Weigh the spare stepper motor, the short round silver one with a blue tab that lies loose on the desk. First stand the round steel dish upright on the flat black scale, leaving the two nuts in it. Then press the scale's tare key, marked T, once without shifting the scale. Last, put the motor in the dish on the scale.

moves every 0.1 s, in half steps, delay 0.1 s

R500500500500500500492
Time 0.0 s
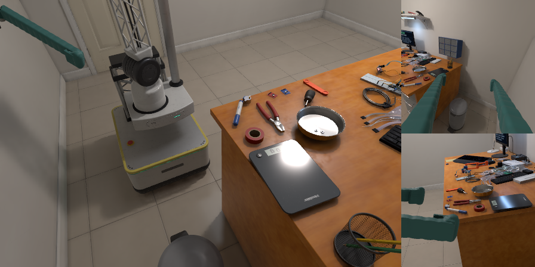C545 R400572378566537435431497428190e413475527

R511504498
R527508496501498502500
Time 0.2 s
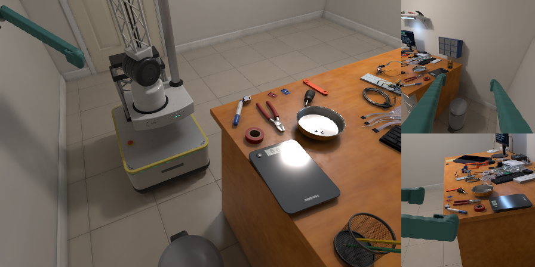C545 R401572378566537435431497428190e413475527

R551512497502496503500
R574518496502494503500
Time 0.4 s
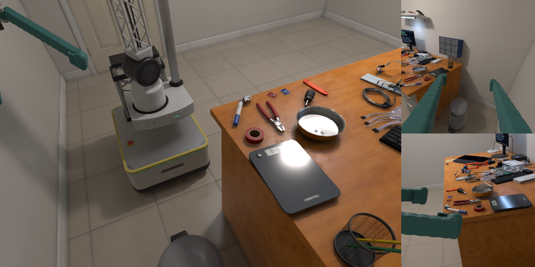C545 R406574377567538436432497427182e415475528

R590524494502492503500
R600528495503492505500
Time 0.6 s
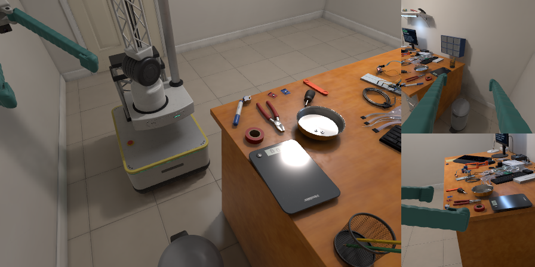C545 R415576376568540438434497425182e416475530

R604528497503490505500
R605528501502490503500
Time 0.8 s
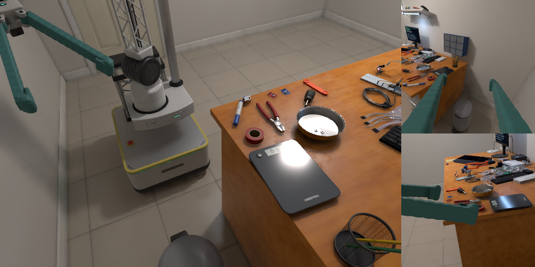C545 R424579376569542440436496424182e417475531

R603528502502492503500
R605526506501492504500
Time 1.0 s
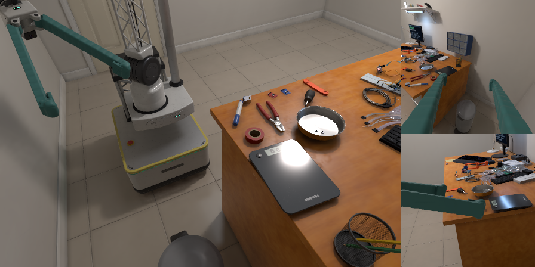C545 R438583376570544444439496421182e418475534

R607528507503490505500
R605530509503490505500
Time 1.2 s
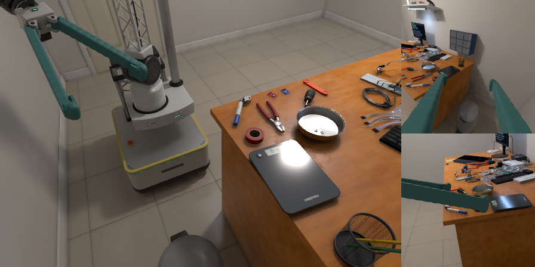C545 R449586376571546446441496419182e419475536

R602528508502490503500
R602526511502490503500
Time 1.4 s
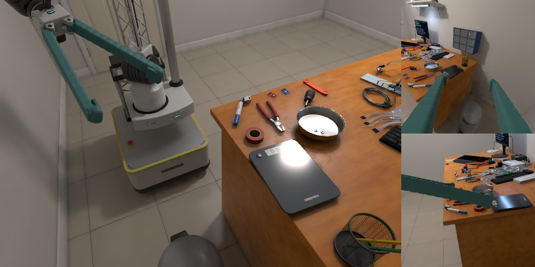C545 R458588377571548449444496418182e419475537

R600528512502490503500
R599528515502492503500
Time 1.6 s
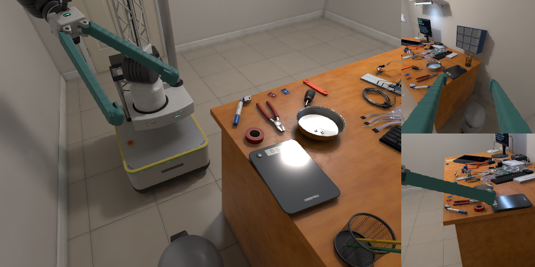C545 R468591378572550452446495416182e418475538

R598528513502492503500
R599526515501490502500
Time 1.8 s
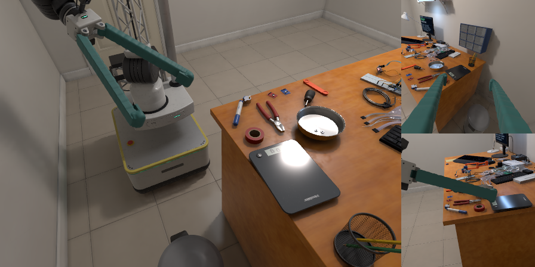C545 R482595379572552454449495414182e416475538

R598528516503490501500
R600528519504490502500
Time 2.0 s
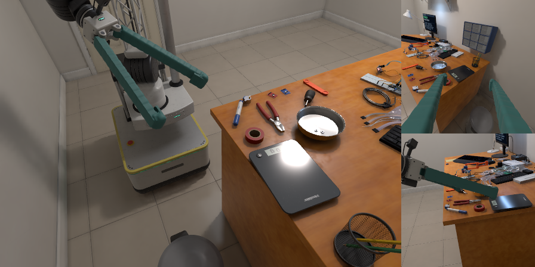C545 R492598381573553457452496412182e416475536

R603528520502490503500
R603528520502490503500
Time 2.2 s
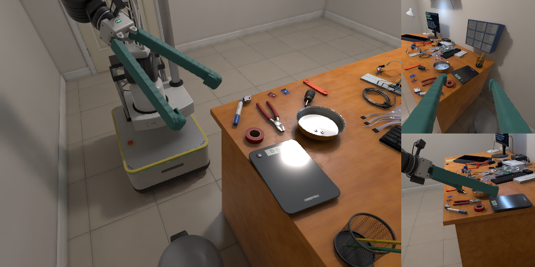C545 R503601383573555460455495411182e415475534

R604528521504488502500
R604528521503488501500
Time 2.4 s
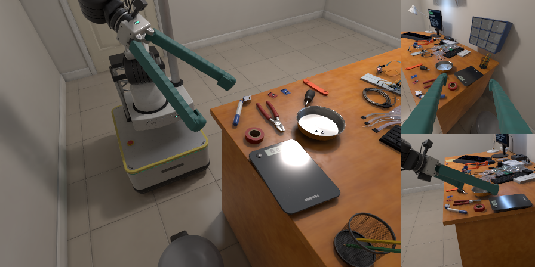C545 R514604385573557463458496409182e415475530

R602530522503490501500
R602528525504490502500
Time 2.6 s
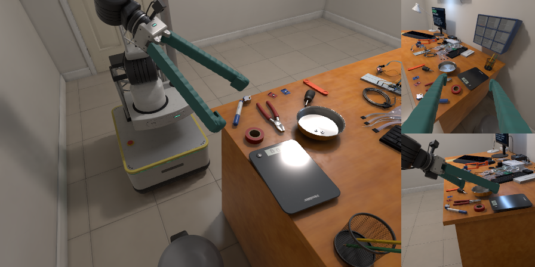C545 R525607387574559466461496408182e416475526

R602530525504488502500
R602530525503488501500
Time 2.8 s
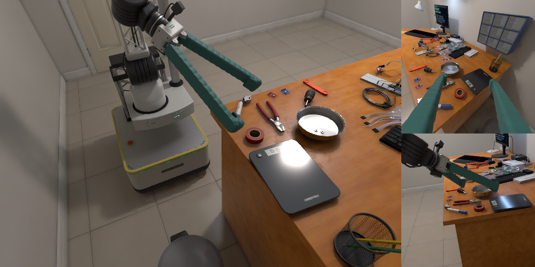C545 R536610390573561469464496407182e419475521

R603528527503490501500
R603528527504490502500
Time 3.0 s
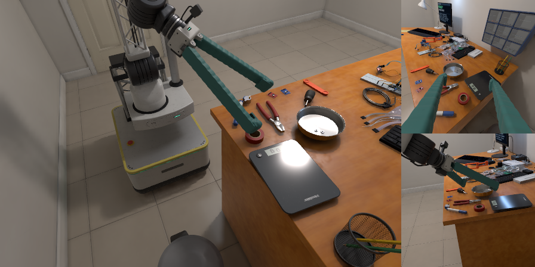C545 R547613392573562472467497406182e422475516

R601528528504490502500
R601530528504488502500
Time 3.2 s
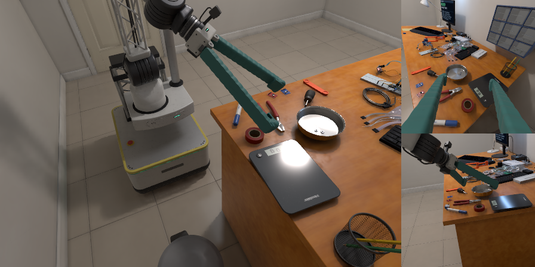C545 R558617395573564475470497405182e426476511

R601528528503488501500
R598530527503490501500
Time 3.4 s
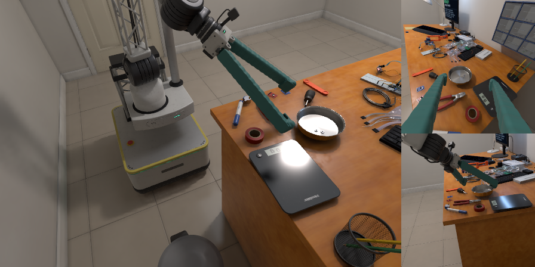C545 R566619397572565478473498404182e429476509

R591524528504490499500
R575520522504492499500
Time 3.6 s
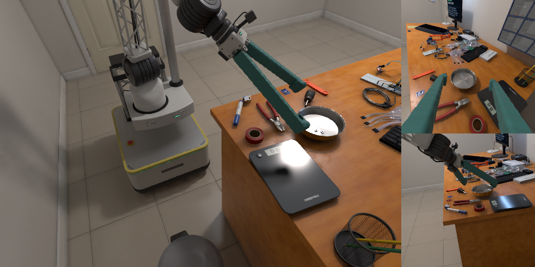C545 R579623401572567482477499403182e437478502

R558516514503494501500
R536510510
